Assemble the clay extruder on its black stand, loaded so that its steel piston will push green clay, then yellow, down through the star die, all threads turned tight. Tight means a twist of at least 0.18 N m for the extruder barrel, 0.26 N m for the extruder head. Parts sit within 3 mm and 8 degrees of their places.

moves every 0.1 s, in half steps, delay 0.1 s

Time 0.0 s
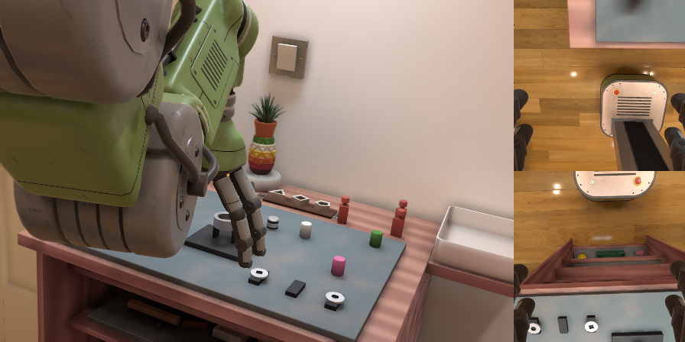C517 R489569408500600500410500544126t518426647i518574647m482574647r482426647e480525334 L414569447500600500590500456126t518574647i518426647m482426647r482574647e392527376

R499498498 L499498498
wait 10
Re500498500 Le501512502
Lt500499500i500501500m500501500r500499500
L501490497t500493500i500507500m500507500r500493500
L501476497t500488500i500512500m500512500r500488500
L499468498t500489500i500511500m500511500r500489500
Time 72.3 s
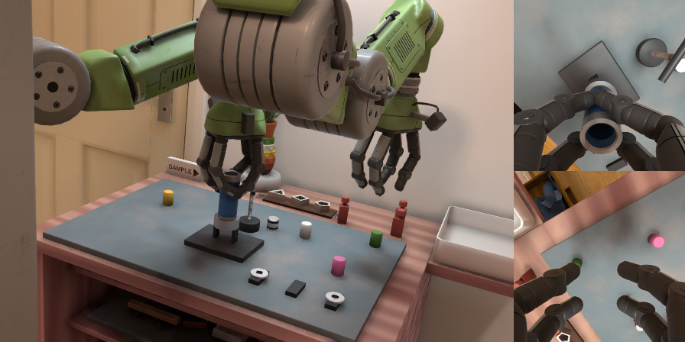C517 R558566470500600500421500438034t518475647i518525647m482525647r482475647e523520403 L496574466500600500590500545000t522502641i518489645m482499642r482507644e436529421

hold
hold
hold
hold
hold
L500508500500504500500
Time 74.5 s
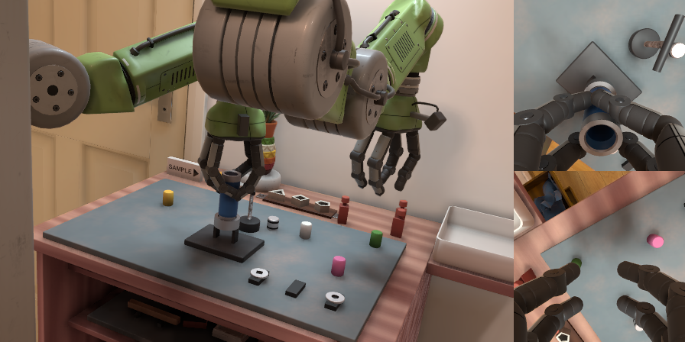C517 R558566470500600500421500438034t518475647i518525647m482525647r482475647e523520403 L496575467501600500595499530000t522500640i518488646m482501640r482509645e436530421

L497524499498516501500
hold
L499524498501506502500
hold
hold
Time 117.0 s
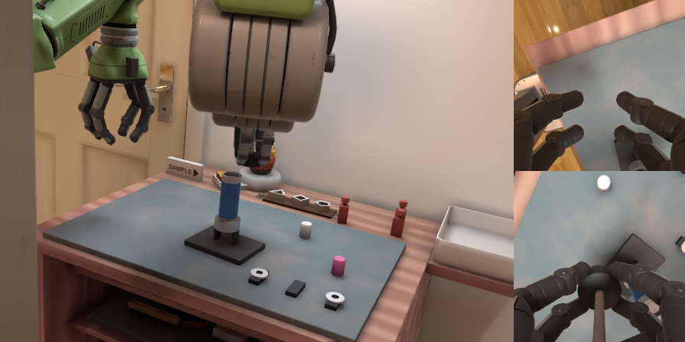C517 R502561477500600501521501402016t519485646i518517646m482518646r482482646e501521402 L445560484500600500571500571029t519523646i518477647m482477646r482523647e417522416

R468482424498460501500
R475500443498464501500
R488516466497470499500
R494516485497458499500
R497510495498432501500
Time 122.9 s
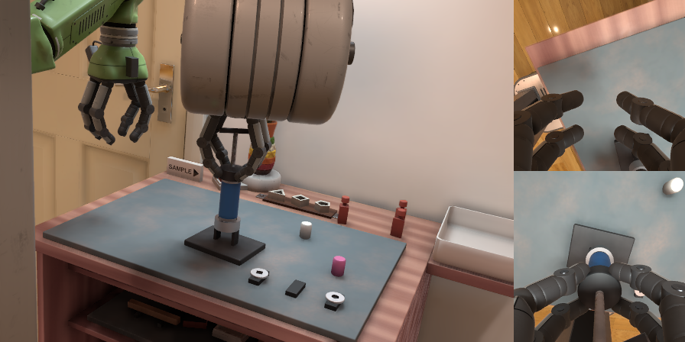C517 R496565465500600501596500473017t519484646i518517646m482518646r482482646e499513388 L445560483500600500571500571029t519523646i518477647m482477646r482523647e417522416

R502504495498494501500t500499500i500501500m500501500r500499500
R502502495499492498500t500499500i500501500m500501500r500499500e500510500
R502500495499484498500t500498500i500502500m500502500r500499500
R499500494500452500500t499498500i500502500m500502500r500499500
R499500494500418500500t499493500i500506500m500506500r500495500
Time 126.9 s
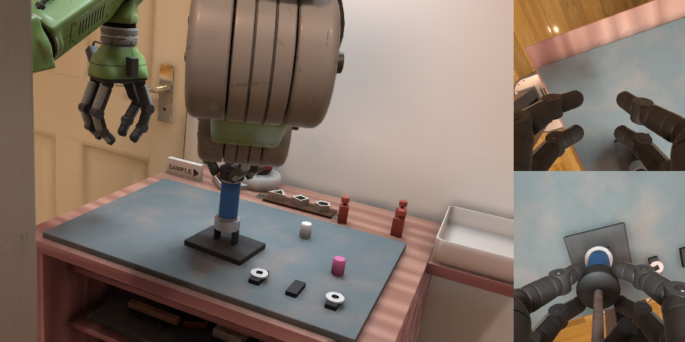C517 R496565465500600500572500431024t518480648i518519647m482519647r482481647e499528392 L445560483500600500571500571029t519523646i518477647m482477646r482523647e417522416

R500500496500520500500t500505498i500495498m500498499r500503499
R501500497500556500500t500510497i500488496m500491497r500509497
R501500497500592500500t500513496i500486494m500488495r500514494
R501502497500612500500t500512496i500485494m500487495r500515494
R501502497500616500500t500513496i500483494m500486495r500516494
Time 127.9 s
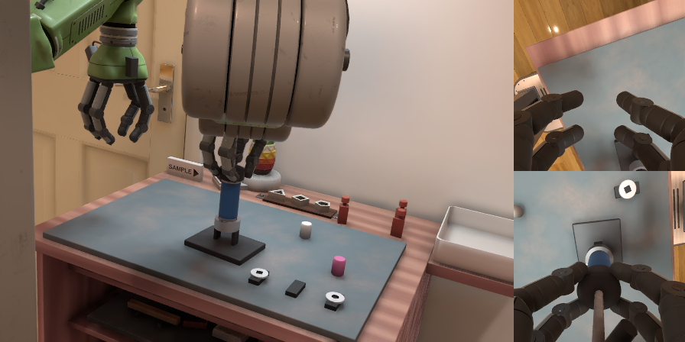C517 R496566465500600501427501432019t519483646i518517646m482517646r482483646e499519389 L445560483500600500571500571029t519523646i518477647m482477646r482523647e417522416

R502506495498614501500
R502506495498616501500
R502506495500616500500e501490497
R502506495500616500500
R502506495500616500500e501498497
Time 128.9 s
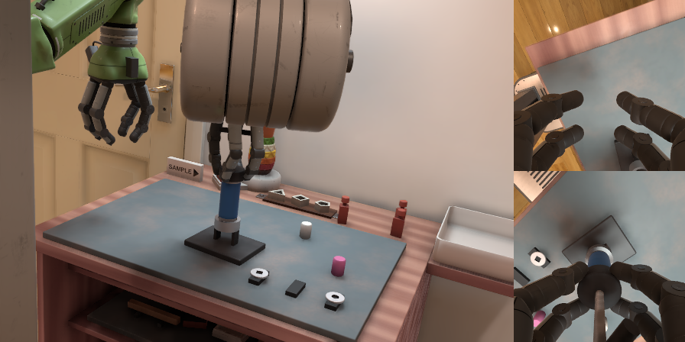C517 R496566465500600500477500597019t519483646i518518646m482517646r482483646e499514389 L445560483500600500570500571029t519523646i518477647m482477646r482523647e417522416

R500506496500616500500e500502500
R500506496498616501500e500504500
R500506496500614500500e500504500
R500506496500616500500e501506497
R500506496500616500500e501500497
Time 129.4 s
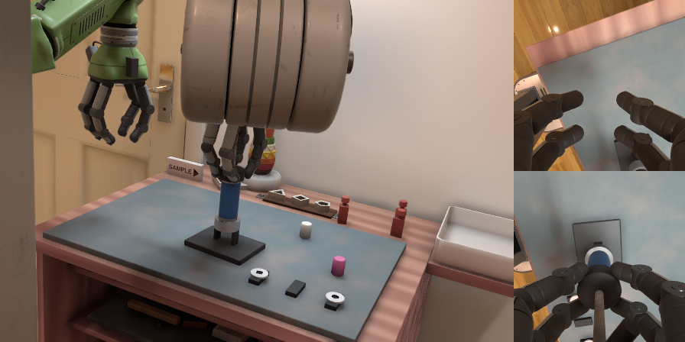C517 R496566465500600500572499569019t519483646i518518646m482517646r482483646e499514389 L445560483500600500571500571029t519523646i518477647m482477646r482523647e417522416

R500506496501614502500e502502499
R500506496500614500500t498512495i501481492m501483493r501517493e500504500
R500506496500606500500i501481492m501483493r501517493e500504500
R500506496498588501500i501481492m501483493r501517493
R500506496498554501500i501481493m501483493r501517493
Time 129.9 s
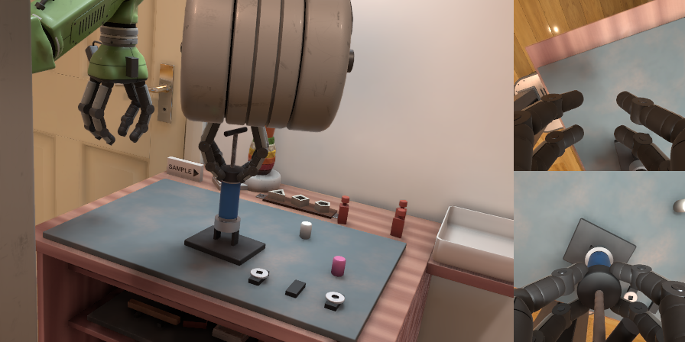C517 R496566465500600500598500481019t519482646i518517646m482517646r482483646e499513388 L445560483500600500571500571029t519523646i518477647m482477646r482523647e417522416

R500506496500522500500i501481493m501483493r501517493
Ri501481493m501483493r501517493
Ri501481493m501483493r501517493
Rt499510497i501486495m501487495r501513495
R500504496498494501500t500503499i500495499m500496499r500504499
R500502496498490501500t500499500i500501500m500501500r500499500
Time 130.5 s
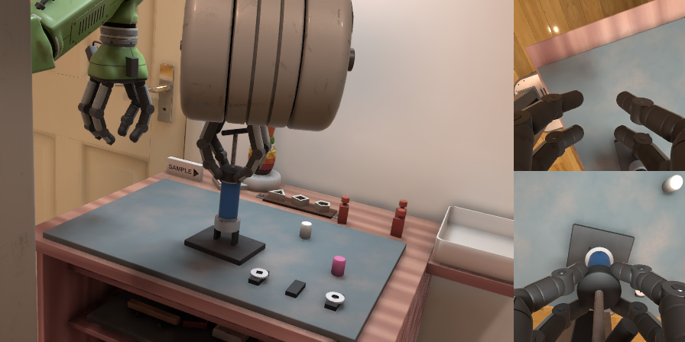C517 R496566465500600501596500472020t519482646i518518646m482517646r482483646e499513388 L445560483500600500571500571029t519523646i518477647m482477646r482523647e417522416

R501500497500488500500t500499500i500501500m500501500r500499500
R500500496500482500500t500498500i500501500m500502500r500499500
R500498496500452500500t500498500i500502500m500502500r500499500
R501498497500416500500t499494500i500506500m500506500r500495500
R499500498500394500500t499492500i500508500m500508501r500492500
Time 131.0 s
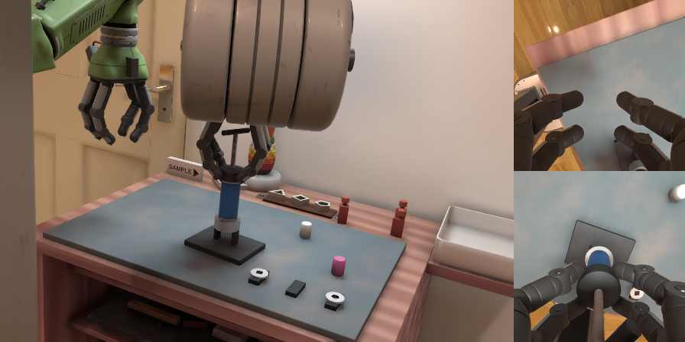C517 R496566465500600500600500498027t519479647i518521647m482520646r482479646e499514388 L445560483500600500571500571029t519523646i518477647m482477646r482523647e417522416

R499500498500388500500t499494500i500506500
R499498498500386500500t500498500i500503500r500496500
R501498497502384499500r500499500
R501498497502384499500
R501500497500384500500
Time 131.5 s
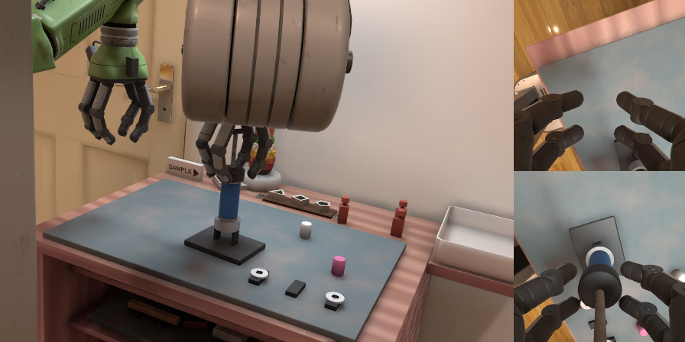C517 R496566465500600500554500584039t518473647i518528647m482527647r482473646e499518389 L445560483500600500571500571029t519523646i518477647m482477646r482523647e417522416

R499500498500384500500
R499500498500384500500
R499498498500384500500
R501498497499384498500
R501498497500384500500
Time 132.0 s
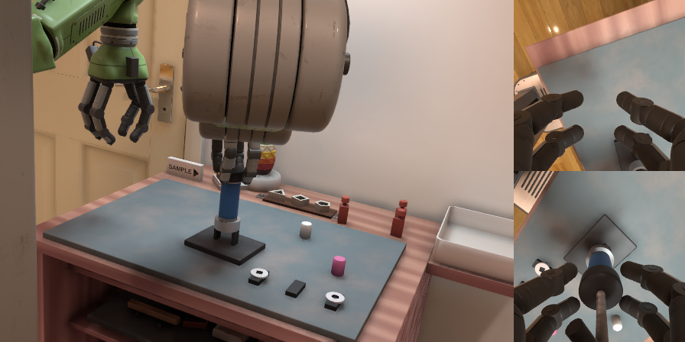C517 R496566465500600500455500589039t518473647i518528647m482527647r482473646e499522390 L445560483500600500571500571029t519523646i518477647m482477646r482523647e417522416

R499500498500384500500
R501500497500386500500
R501498497500386500500e499506503
R501498497500384500500e500498500
R499500498502384499500
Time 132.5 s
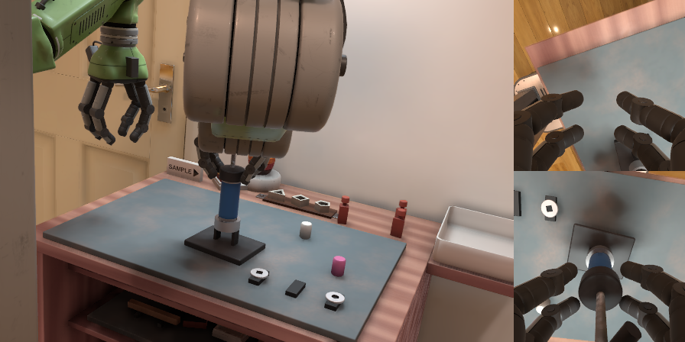C517 R496566465500600500400500506039t518473647i518528647m482527647r482473646e499525391 L445560483500600500571500571029t519523646i518477647m482477646r482523647e417522416

R499500498502386499500e500504504
R499498498500384500500e502500504
R501498497500384500500e502496504
R501500497500384500500e501500502
R501498497502384499500e501500502
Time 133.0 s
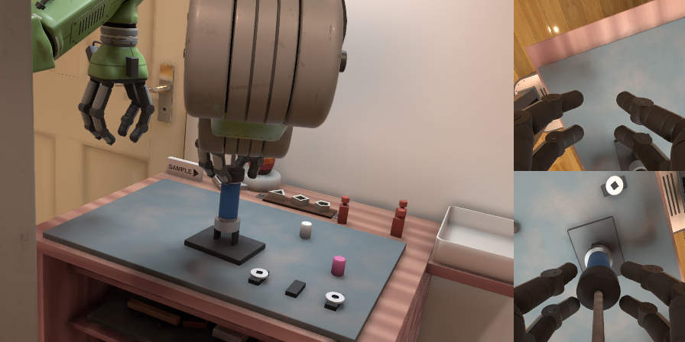C517 R496566465500600500445500417039t518473647i518528647m482527647r482473646e499525391 L445560483500600500571500571029t519523646i518477647m482477646r482523647e417521416

R499498498502386499500e501500502
R499498498502386499500e501498502
R501500497500384500500
R501500497500384500500
R501498497500392500500
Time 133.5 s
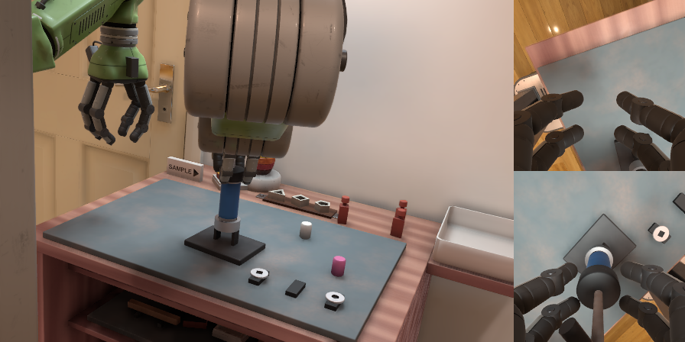C517 R496566465500600500544500410039t518473647i518528647m482527647r482473646e499526391 L445560483500600500571500571029t519523646i518477647m482477646r482523647e417521416

R499498498500430500500
hold
hold
hold
R501500497502504499500t500506500i500494500m500494500r500505500
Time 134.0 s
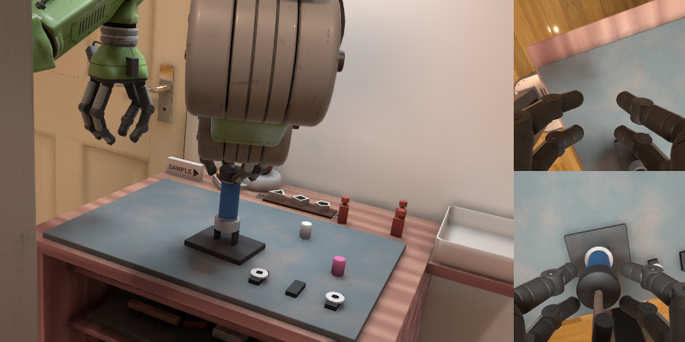C517 R496566465500600500576500436039t518473647i518528647m482527647r482473646e499527392 L445560483500600500571500571029t519523646i518477647m482477646r482523647e417521416

R501500497502508499500t500512500i500488500m500488500r500511500
R501500497500510500500t500512500i500488500m500488500r500512500
R501498497500510500500t500502499i500497499m500497499r500502499
R501498497500512500500t500504497i500494497m500494497r500505497
R500500496500520500500t500508495i500489494m500488494r500510495
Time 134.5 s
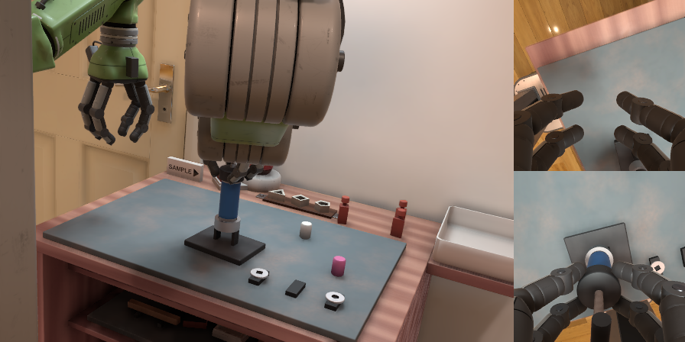C517 R496566465500600500572500430024t519480647i518520647m482519647r482480647e499527391 L445560483500600500571500571029t519523646i518477647m482477646r482523647e417521416

R501498497500554500500t500508497i500490496m500490496r500510497
R501498497500592500500i500492497m500492497
R501498497500612500500
R501502497500616500500i500492498m500491497r500509497
R501502497500616500500t499509497i500490497m500489496r500511496
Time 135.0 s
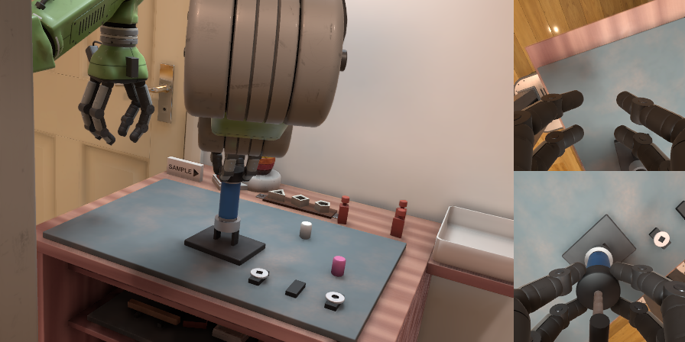C517 R496566465500600500512500401021t519481646i518518645m482518646r482481646e499523390 L445560483500600500571500571029t519523646i518477647m482477646r482523647e417521416

R501504497500616500500t499510496i500488495m500487495r500513495
R501504497500616500500i500487495r500514495
R501504497500616500500r500513495
R501504497500616500500i500488496m500486495
R503504496500614500500
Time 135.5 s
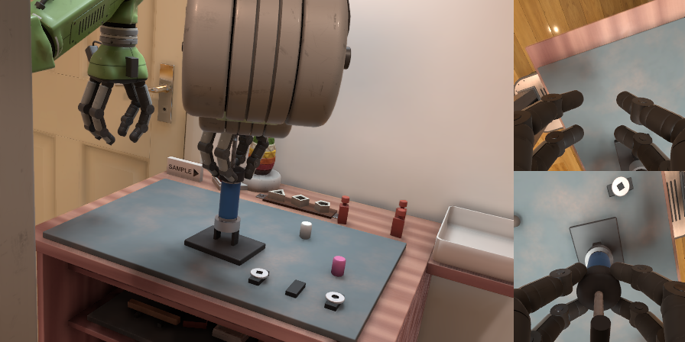C517 R496566465500600500420500440020t519482645i518517645m482518645r482482645e499518389 L445560483500600500571500571029t519523646i518477647m482477646r482523647e417521416

R503504496500614500500
R502504495500616500500
R502504495500616500500e501494497
R502504495500616500500
R502504495500616500500e500504500
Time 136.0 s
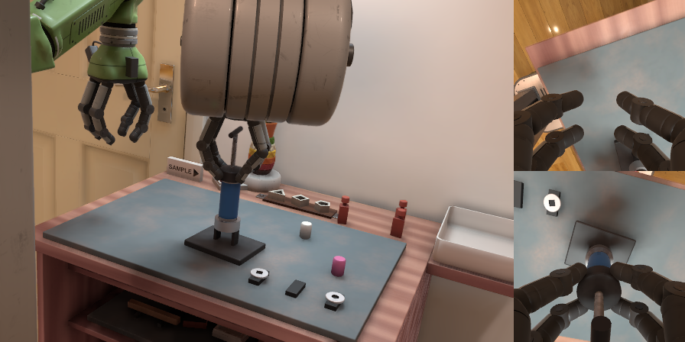C517 R496566465500600500408500538020t518482645i518517645m482518645r482482645e499514388 L445560483500600500570500571029t519523646i518477647m482477646r482523647e417522416

R502504495500616500500e501506502
R502504495498616501500e501506502
R502504495499616503500
R502504495500616500500
R502504495500616500500
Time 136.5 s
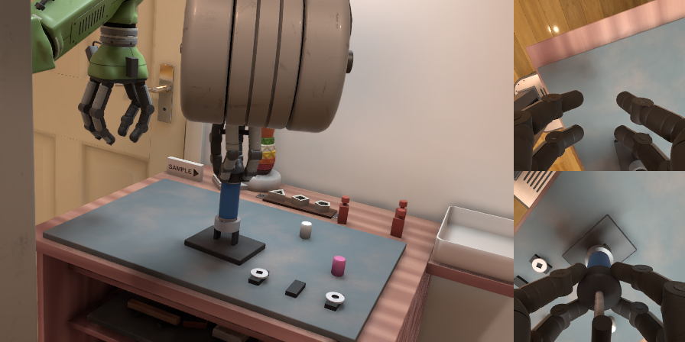C517 R496566465500600500487500599020t518482645i518518645m482518646r482482645e499513388 L445560483500600500571500571029t519523646i518477647m482477646r482523647e417522416

R500504496500616500500
R500504496500616500500
R500504496498614501500
R502504495498614501500
R500504496500616500500
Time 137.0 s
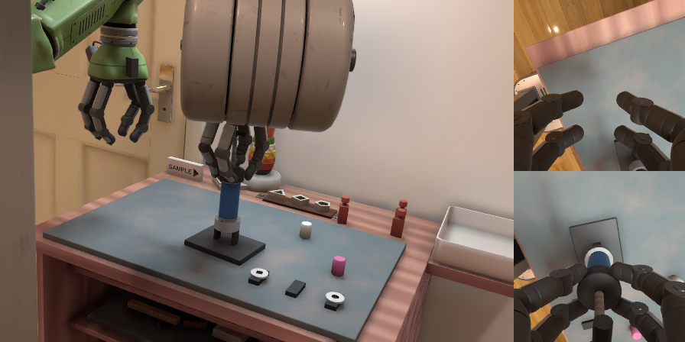C517 R496566465500600500579500562020t518482645i518518645m482518646r482482645e499508388 L445560483500600500571500571029t519523646i518477647m482477646r482523647e417522416

R500504496500614500500
R500504496500606500500
R500504496500590500500
R500504496500554500500
hold
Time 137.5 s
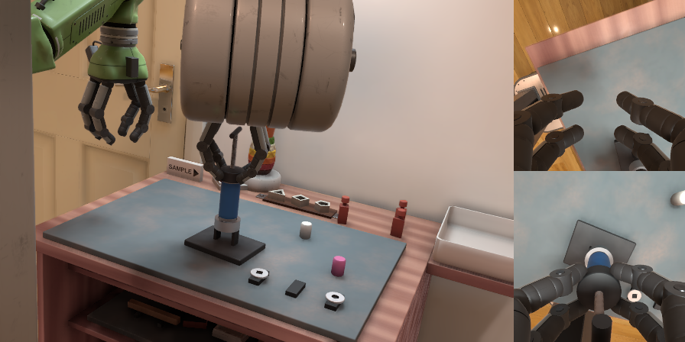C517 R496566465500600501597500476020t518482645i518518645m482518645r482482645e499508388 L445560483500600500571500571029t519523646i518477647m482477646r482523647e417522416

hold
hold
R500502496498496501500t500505498i500494498m500493497r500506498e501510502
R500500496498492501500t500501500i500499500m500499500r500501500
R500500496500490500500t500499500i500501500m500501500r500499500
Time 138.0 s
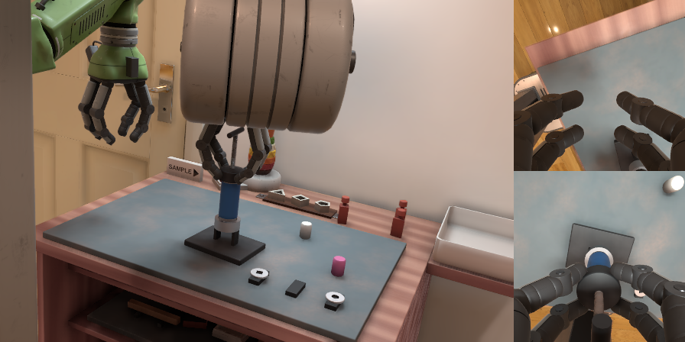C517 R496566465500600500596500474021t519481645i518518645m482518645r482481645e499509388 L445560483500600500571500571029t519523646i518477647m482477646r482523647e417522416

R500498496500482500500t500498500i500501500m500502500r500499500
R500498496500456500500t500498500i500502500m500502500r500499500
R501498497500428500500t500498500i500502500m500503500r500498500
R499498498500404500500t499495500i500506500m500506500r500495500
R501498497500392500500t499493501i500506501m500506501r500494501
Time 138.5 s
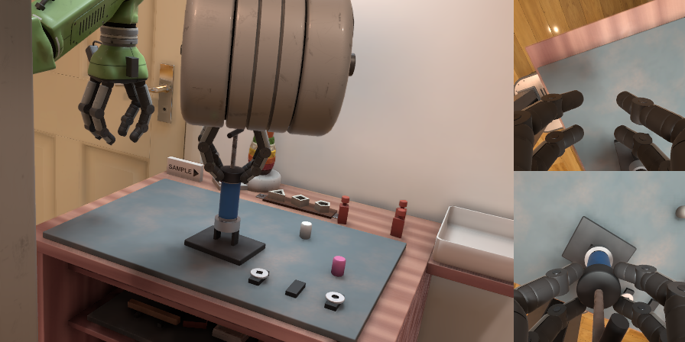C517 R496566465500600500598500522029t519477646i518522646m482522646r482478645e499511388 L445560483500600500571500571029t519523646i518477647m482477646r482523647e417522416

R499498498500386500500t500495501i500505501m500505501
R501500497500384500500t500498501
R499500498500384500500
R501498497500384500500m500501500
R499498498500384500500
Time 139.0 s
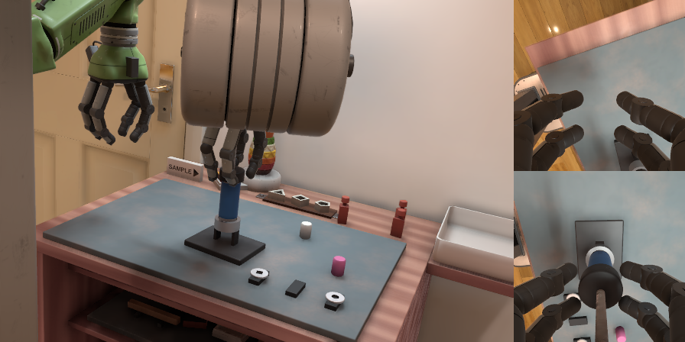C517 R496566465500600500531500595039t518472647i518527647m482527647r482474646e499515388 L445560483500600500571500571029t519523646i518477647m482477646r482523647e417522416

R499500498500384500500
R501500497500384500500
R501498497500384500500
R501498497500386500500
R499498498500386500500
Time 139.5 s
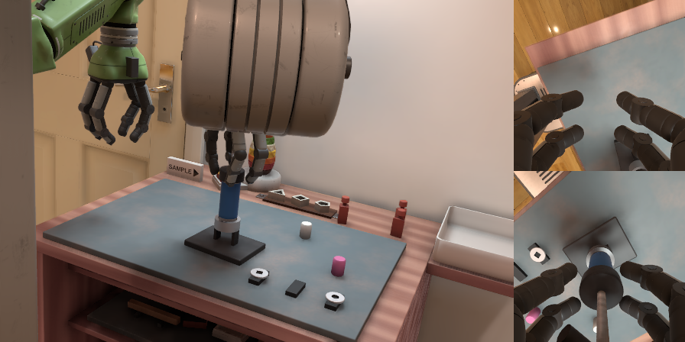C517 R496566465500600500434500575039t518473647i518527647m482527647r482473646e499519389 L445560483500600500571500571029t519523646i518477647m482477646r482523647e417522416

R499500498500384500500
R499500498500384500500
R501500497500384500500
R502498499502392499500
R501498497502432499500
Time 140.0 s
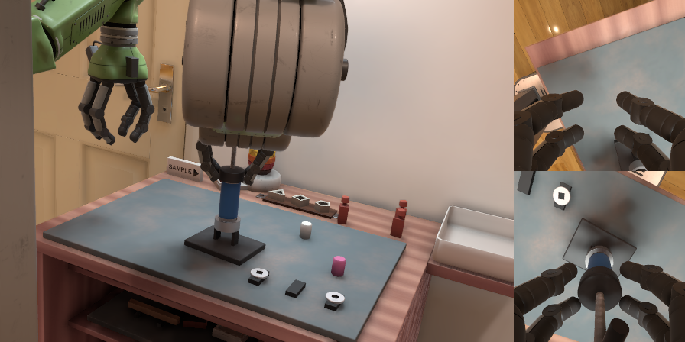C517 R496566465500600500402500482039t518473647i518527647m482527647r482473646e499524390 L445560483500600500571500571029t519523646i518477647m482477646r482523647e417522416

R498498496500474500500
hold
R499500498
Rt500503500i500497500m500497500r500502500
R501500497500504500500t500509500i500491500m500492500r500508500
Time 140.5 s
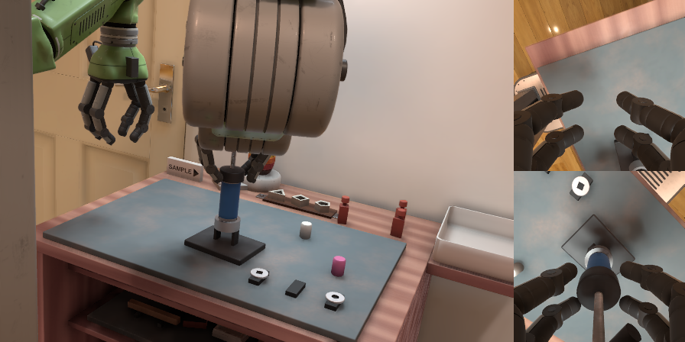C517 R496566465500600500404500470038t518473647i518527647m482527647r482474646e499524390 L445560483500600500571500571029t519523646i518477647m482477646r482523647e417522416

R501498497500508500500t500513500i500488500m500488500r500511500
R501498497500510500500t500503500i500498500m500498500r500502500
R501498497500510500500t500505497i500492497m500492497r500508497
R501500497500512500500t500510495i500485494m500483493r500516494
R499500498500514500500t500513494i500481492m500479491r500520492
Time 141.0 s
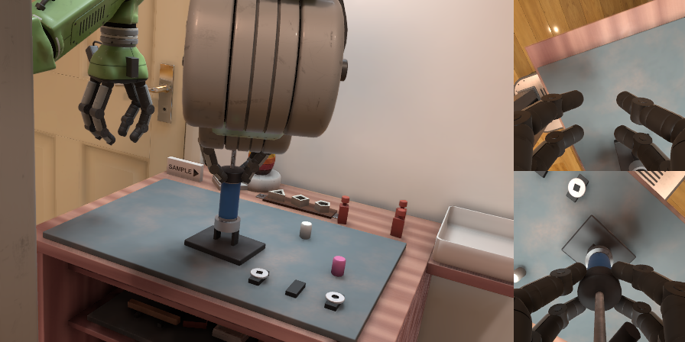C517 R496566465500600500402500479019t518483645i518517646m482520646r482481646e499524390 L445560483500600500571500571029t519523646i518477647m482477646r482523647e417522416

R501498497500520500500t500511496
R501498497500526500500i500484493m500482493
R501500497502532499500i500485494
R501504497502536499500
R501508497500538500500
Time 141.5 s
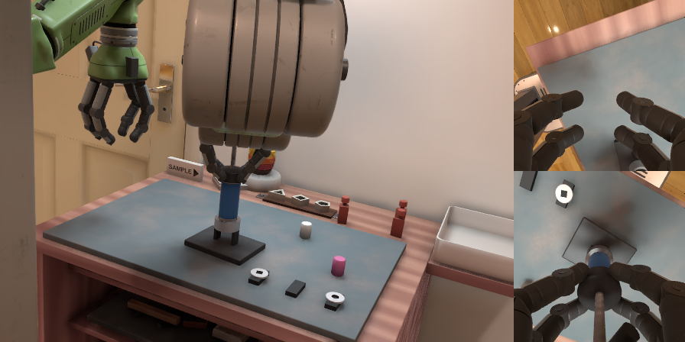C517 R496566465500600501400500503017t519484645i518516645m482518645r482481646e499523390 L445560483500600500571500571029t519523646i518477647m482477646r482523647e417522416

R501510497500540500500t499512495i500482492m500479492r500521491
R501512497500542500500t499514494i500479491m500477490r500524490
R501512497498546501500t499515493i500477489m500474488r500526488
R501514497498548501500
R501514497498548501500
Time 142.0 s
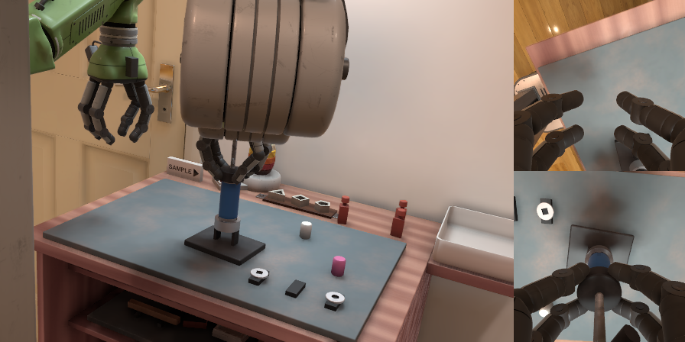C517 R496567465500600501409500541016t519484645i518516645m482518645r482482645e499520390 L445560483500600500571500571029t519523646i518477647m482477646r482523647e417522416

R503514496500548500500m500475489
R503514496500550500500
R503514496497550499500
R503514496497548499500
R503514496498548501500
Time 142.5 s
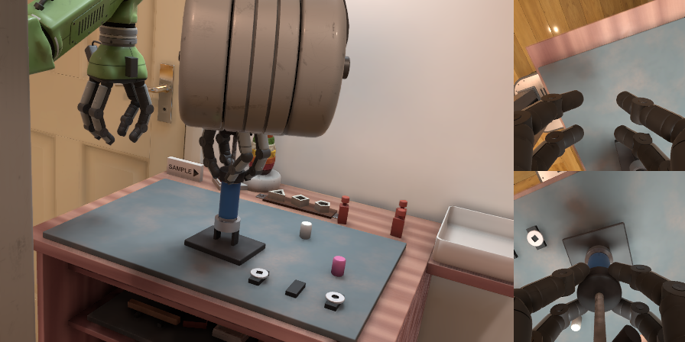C517 R496567465500600501435500576016t519484645i518516645m482518645r482482645e499518389 L445560483500600500571500571029t519523646i518477647m482477646r482523647e417522416

R503514496498548501500
R503514496498548501500
R503514496499548498500
R503514496499550498500
R503514496498550501500
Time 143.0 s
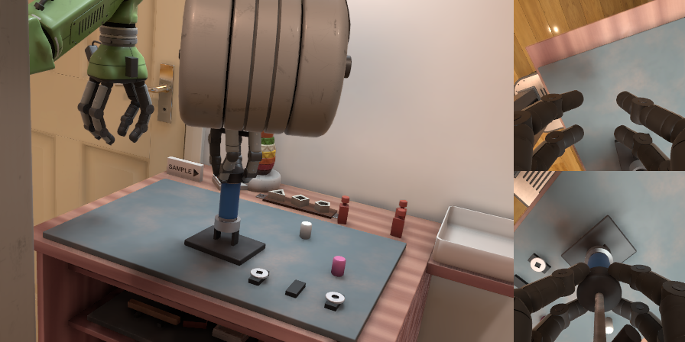C517 R496567465500600501473499596016t519484645i518516645m482518645r482482645e499516389 L445560483500600500571500571029t519523646i518477647m482477646r482523647e417522416

R503514496498548501500
R503514496498548501500
R502512495500548500500
R502512495499548498500
R503514496497548499500
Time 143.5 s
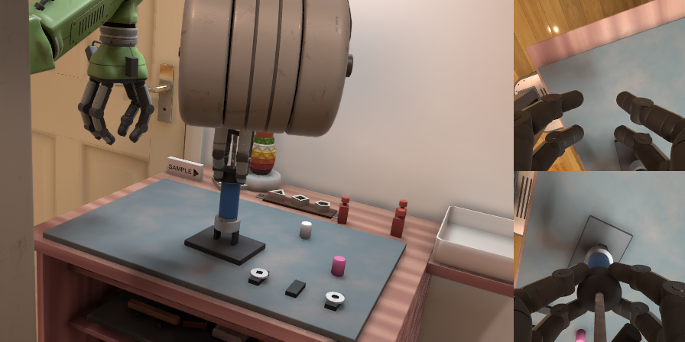C517 R496567465500600501516499599016t519484645i518516645m482518645r482482645e499513388 L445560483500600500571500571029t519523646i518477647m482477646r482523647e417522416

R502514495498548501500
R503512494498550501500
R502514495498550501500
R502514495497548499500
R502512495499548498500
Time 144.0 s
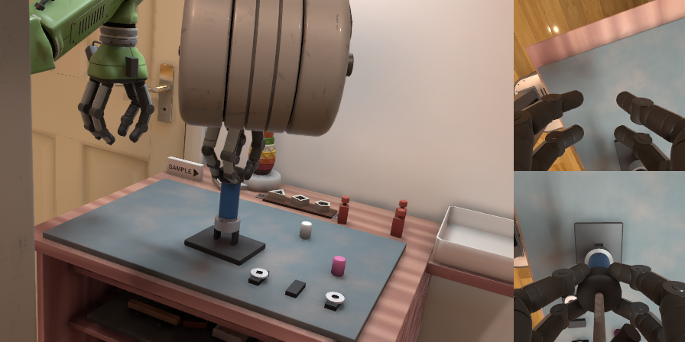C517 R496567465500600501556499583016t519484645i518516644m482518645r482482645e499511388 L445560483500600500571500571029t519523646i518477647m482477646r482523647e417522416

R502512495500548500500
R502514495498548501500
R502514495498548501500
R502512495498550501500
R502512495498550501500
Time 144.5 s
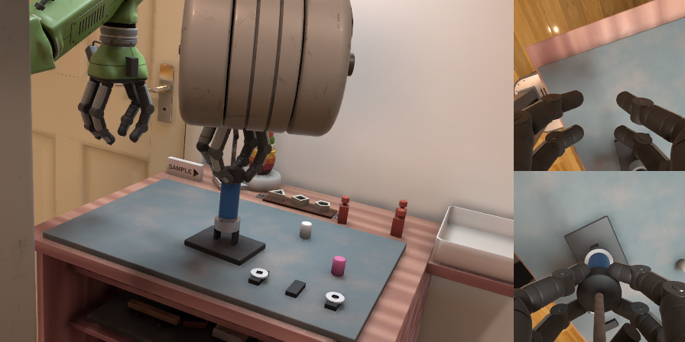C517 R496567465500600501586500551016t519484645i518516644m482518645r482482645e499508388 L445560483500600500571500571029t519523646i518477647m482477646r482523647e417522416

R502514495497548499500
R501514493497548499500
R501512493498548501500t499514494i501477490m501475489r501526488
R501514493498546501500
R501514493498540501500i501477490m501475489r501526488
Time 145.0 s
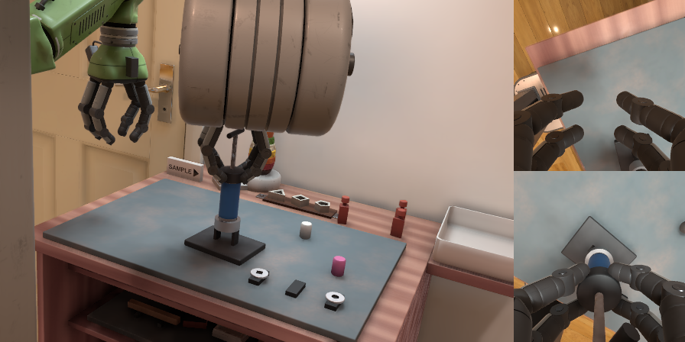C517 R496567465500600501599500511016t519484645i518516644m482518645r482482645e499508388 L445560483500600500571500571029t519523646i518477647m482477646r482523647e417522416

R501512493497524499500i501477490m501475489r501526488
Ri501477490m501475489r501526488
Ri501477490m501475489r501526488
R501514493498500501500i501477490m501475489r501526488
Ri501477490m501475489r501526488
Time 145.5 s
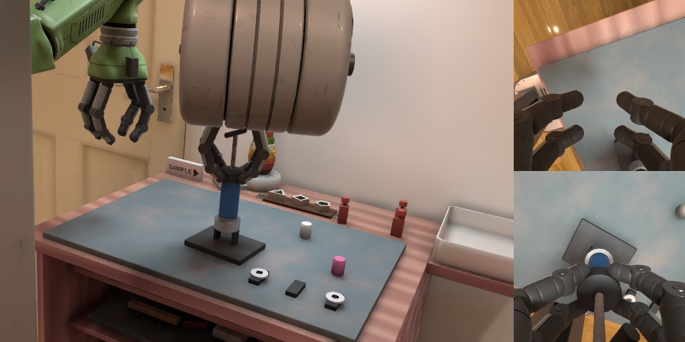C517 R496567465500600501600500500016t519484645i518516645m482518645r482482645e499508388 L445560483500600500571500571029t519523646i518477647m482477646r482523647e417522416

Ri501477490m501475489r501526488
R501512493t499511496i501483493m501481492r501520491
R501510493497496499500t500504499i500494498m500493498r500507498
R501508493497492499500t500499500i500501500m500501500r500499500
R501504493498490501500t500499500i500501500m500501500
R501502493498490501500t500498500i500501500m500501500r500499500
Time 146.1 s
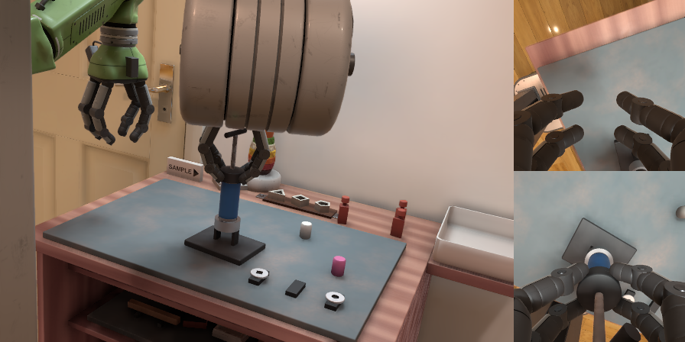C517 R496567465500600501600500504020t520482645i518518645m482520645r482480645e499509388 L445560483500600500571500571029t519523646i518477647m482477646r482523647e417522416

R500498496500490500500t500498500i500501500m500502500r500499500
R500496496500488500500t499495500i500506500m500505500r500495500
R500496496500486500500t499492501i500508501m500507501r500494501
R500498496500478500500t499492501i500509501
R501500497500444500500t500496501i500505501
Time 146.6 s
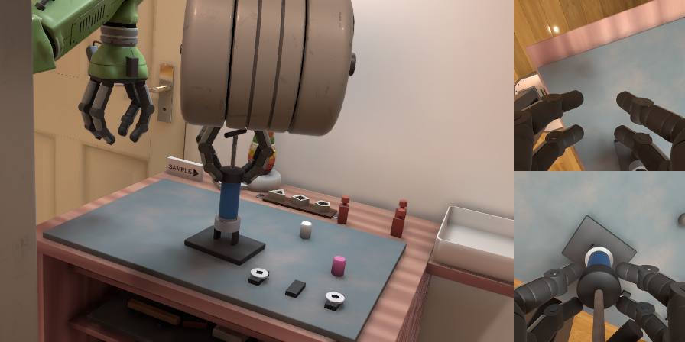C517 R496566465500600500599500516036t519474646i518526646m482526646r482474646e499509388 L445560483500600500571500571029t519523646i518477647m482477646r482523647e417522416

R501500497500408500500i500502501
R500498500500388500500
R499500498500384500500
R499500498500384500500
R501498497500384500500
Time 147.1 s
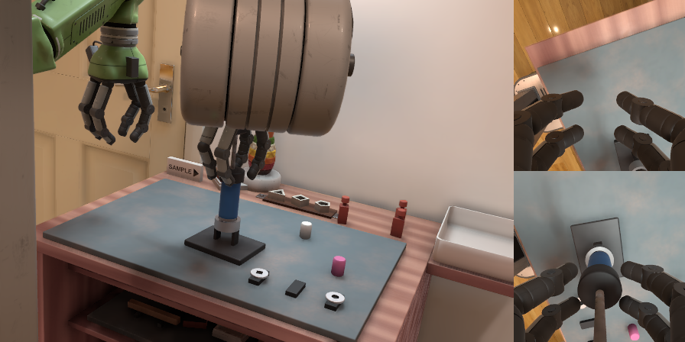C517 R496567465500600500545500589039t519473646i518528647m482527646r482473646e499513388 L445560483500600500571500571029t519523646i518477647m482477646r482523647e417522416

R499498498500386500500
R501500497500384500500
R501500497500384500500
R501498497500392500500
R499498498500430500500
